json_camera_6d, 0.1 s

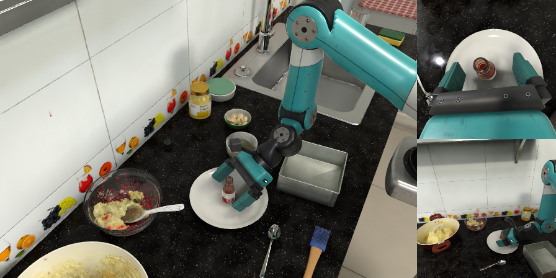R 50 129 917, -74 67 12, -45 -61 65, 94. Camera 764, 0 -73 -69
{"arm": {"position": [0.050, 0.129, 0.917], "rotation": [-0.506, -0.424, -0.751, -0.451, -0.612, 0.650], "gripper": 0.094}}

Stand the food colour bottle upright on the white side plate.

{"arm": {"position": [0.055, 0.124, 0.915], "rotation": [-0.506, -0.424, -0.751, -0.451, -0.612, 0.650], "gripper": 0.094}}
